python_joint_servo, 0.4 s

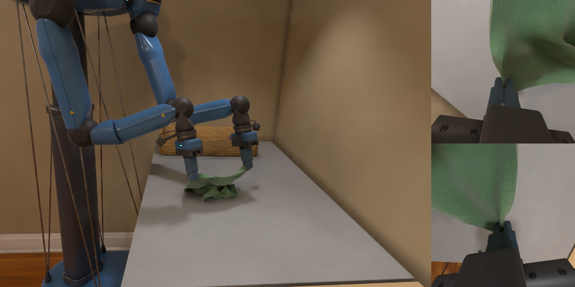R joints -28 4 109 -11 -102 -34, 463 -60 921, 25 -7 -96, 82 -52 25, 4. L joints -7 18 91 2 -93 -112, 592 141 922, 25 -7 -97, -84 48 -25, 4. Torso joints 742. Base. Camera 859 -877 1306, -35 89 -28, 92 38 6
right.servo_j([-0.486, 0.072, 1.900, -0.189, -1.777, -0.585])
right.gripper.move(0.004)
left.servo_j([-0.131, 0.311, 1.582, 0.033, -1.631, -1.948])
left.gripper.move(0.004)
torso.move(0.742)
base.move(0.000, 0.000, 0.000)

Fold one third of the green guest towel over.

right.servo_j([-0.489, 0.069, 1.903, -0.192, -1.775, -0.585])
right.gripper.move(0.002)
left.servo_j([-0.129, 0.308, 1.588, 0.034, -1.631, -1.947])
left.gripper.move(0.001)
base.move(-0.001, 0.000, 0.012)
